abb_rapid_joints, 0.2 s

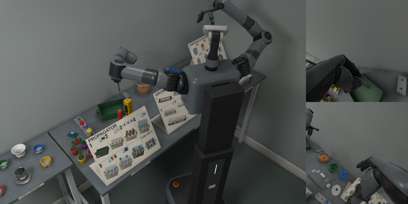R joints 77 78 -32 108 98 -89 22, 552 -209 570, 0 0 -100, 87 50 0, 96, tips 17 -13 122, 29 106 123, 6 107 125, -18 107 121. L joints 78 89 -87 96 -117 78 -79, 553 436 233, 1 0 -100, -34 -94 0, 2, tips 17 -38 123, 24 -58 126, 6 -53 124, -14 -43 56. Torso joints 793. Base. Camera -1065 667 1366, 74 -22 -64, -30 -95 -1
T_ROB_R: MoveAbsJ [77.3,77.9,-32.0,107.6,97.6,-88.8,22.1], vmax, fine, tool0;
T_ROB_R: g_MoveTo 96.0;
T_ROB_R: Set_thumb [16.8,-12.7,121.9];
T_ROB_R: Set_index [29.1,106.0,123.5];
T_ROB_R: Set_middle [5.6,107.0,124.6];
T_ROB_R: Set_ring [-18.0,106.8,121.1];
T_ROB_L: MoveAbsJ [77.8,88.5,-87.3,95.9,-116.8,78.5,-79.4], vmax, fine, tool0;
T_ROB_L: g_MoveTo 1.5;
T_ROB_L: Set_thumb [16.8,-37.6,123.2];
T_ROB_L: Set_index [24.5,-58.0,125.6];
T_ROB_L: Set_middle [5.6,-53.2,123.6];
T_ROB_L: Set_ring [-13.6,-43.1,56.3];
Set_torso [793.3];
Set_base [0.0,0.0,0.0];

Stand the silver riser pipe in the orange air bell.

T_ROB_R: MoveAbsJ [76.7,78.6,-31.5,107.6,98.0,-88.4,21.5], vmax, fine, tool0;
T_ROB_L: MoveAbsJ [78.0,88.0,-87.2,96.0,-117.0,79.0,-79.0], vmax, fine, tool0;
T_ROB_L: g_MoveTo 0.0;
T_ROB_L: Set_thumb [19.5,-48.5,119.9];
T_ROB_L: Set_index [23.5,-47.0,121.3];
T_ROB_L: Set_middle [5.6,-51.8,123.0];
T_ROB_L: Set_ring [-13.4,-43.4,56.2];
Set_base [0.0,0.0,-3.4];
